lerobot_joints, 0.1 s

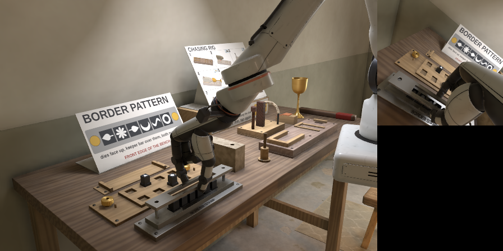R joints -55 25 112 -68 52 98, 477 391 68, 0 0 -100, 96 -28 0, 18, tips 22 38 177, 23 91 178, 9 64 89, -15 60 80, -31 59 73. Torso joints 506. Base. Camera 149 996 413, 46 -84 -29, -88 -48 -3
{"j1.pos": -55.3, "j2.pos": 24.6, "j3.pos": 111.9, "j4.pos": -68.3, "j5.pos": 51.9, "j6.pos": 98.4, "grip.pos": 13, "thumb_x.pos": 21.5, "thumb_y.pos": 38.4, "thumb_z.pos": 176.5, "index_x.pos": 22.7, "index_y.pos": 91.3, "index_z.pos": 178.3, "middle_x.pos": 9.3, "middle_y.pos": 64.0, "middle_z.pos": 88.7, "ring_x.pos": -14.5, "ring_y.pos": 60.1, "ring_z.pos": 80.1, "little_x.pos": -31.1, "little_y.pos": 59.1, "little_z.pos": 72.7, "t1.pos": 505.5, "forward.pos": 0.0, "left.pos": 0.0, "turn_left.pos": 0.0}

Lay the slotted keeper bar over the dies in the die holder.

{"j1.pos": -55.3, "j2.pos": 24.7, "j3.pos": 111.6, "j4.pos": -67.8, "j5.pos": 52.1, "j6.pos": 97.7, "grip.pos": 2, "thumb_x.pos": 23.8, "thumb_y.pos": 63.9, "thumb_z.pos": 169.4, "index_x.pos": 25.8, "index_y.pos": 67.1, "index_z.pos": 170.4, "middle_x.pos": 9.3, "middle_y.pos": 64.0, "middle_z.pos": 88.6, "ring_x.pos": -14.8, "ring_y.pos": 59.8, "ring_z.pos": 80.5, "little_x.pos": -30.4, "little_y.pos": 58.9, "little_z.pos": 72.9, "t1.pos": 505.7, "forward.pos": -0.2, "left.pos": -0.1, "turn_left.pos": 0.0}
